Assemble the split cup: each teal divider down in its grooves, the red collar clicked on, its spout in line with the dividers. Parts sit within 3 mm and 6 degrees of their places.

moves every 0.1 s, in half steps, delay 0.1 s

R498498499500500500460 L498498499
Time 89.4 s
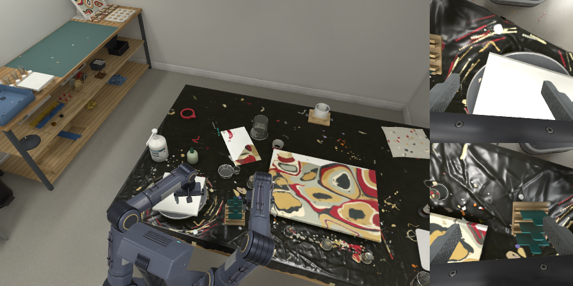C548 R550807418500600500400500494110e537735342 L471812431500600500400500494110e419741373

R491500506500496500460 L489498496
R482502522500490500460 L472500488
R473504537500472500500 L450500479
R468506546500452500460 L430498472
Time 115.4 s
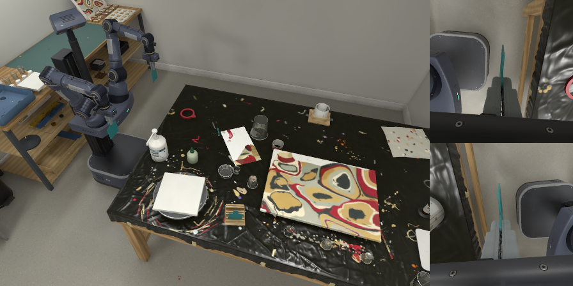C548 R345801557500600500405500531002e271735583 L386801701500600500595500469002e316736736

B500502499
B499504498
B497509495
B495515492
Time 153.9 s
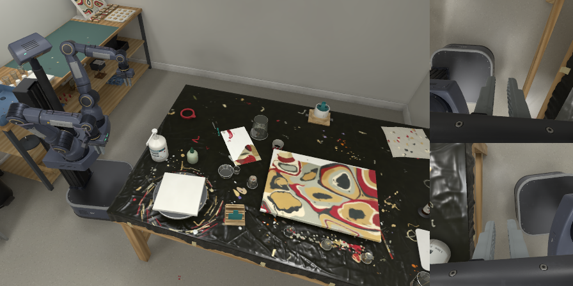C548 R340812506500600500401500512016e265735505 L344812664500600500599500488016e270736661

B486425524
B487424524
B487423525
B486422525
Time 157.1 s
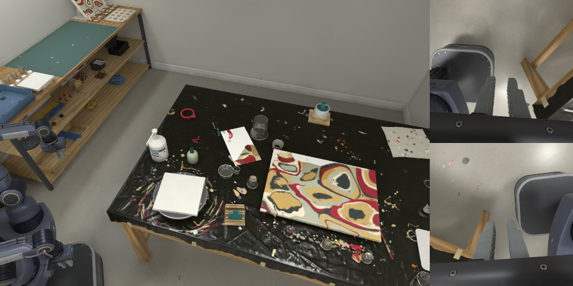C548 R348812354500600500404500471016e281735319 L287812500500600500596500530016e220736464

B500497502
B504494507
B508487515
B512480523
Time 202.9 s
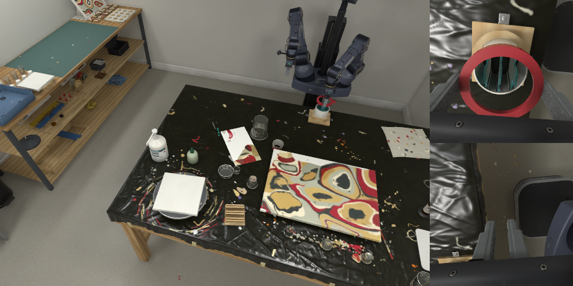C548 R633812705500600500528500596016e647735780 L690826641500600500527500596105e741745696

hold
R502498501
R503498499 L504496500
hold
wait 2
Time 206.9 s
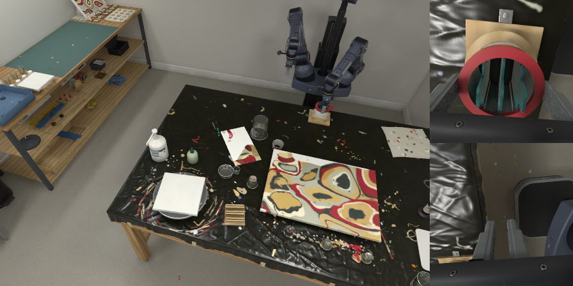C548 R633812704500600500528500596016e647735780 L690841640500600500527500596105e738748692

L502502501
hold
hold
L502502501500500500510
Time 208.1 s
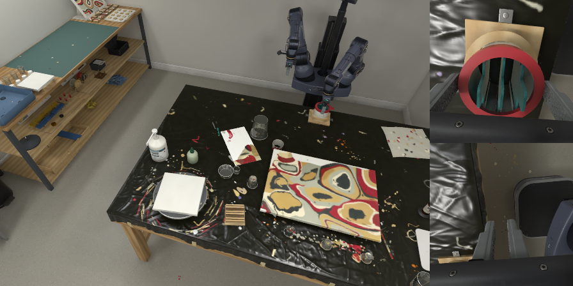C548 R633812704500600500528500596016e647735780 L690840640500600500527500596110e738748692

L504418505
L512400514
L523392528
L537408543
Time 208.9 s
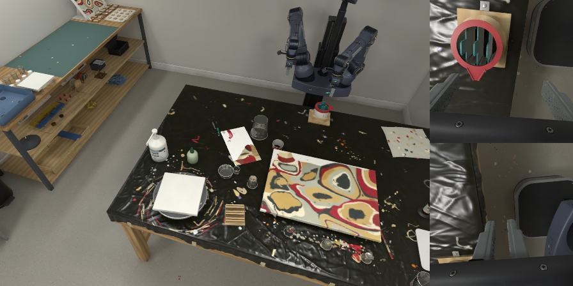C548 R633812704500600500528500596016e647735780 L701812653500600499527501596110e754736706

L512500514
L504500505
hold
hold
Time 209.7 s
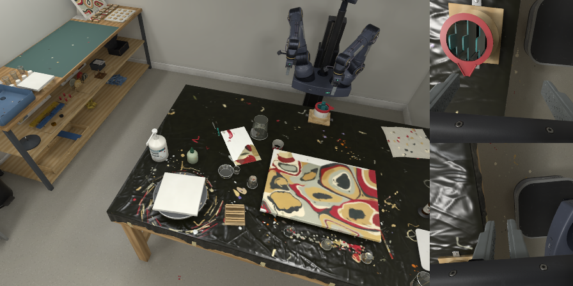C548 R633812704500600500528500596016e647735780 L703812656500600500527500596110e758735709

hold
hold
hold
hold
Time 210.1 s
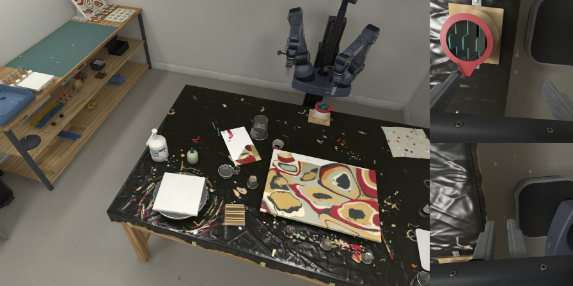C548 R633812704500600500528500596016e647735780 L703812656500600500527500596110e758735709

done
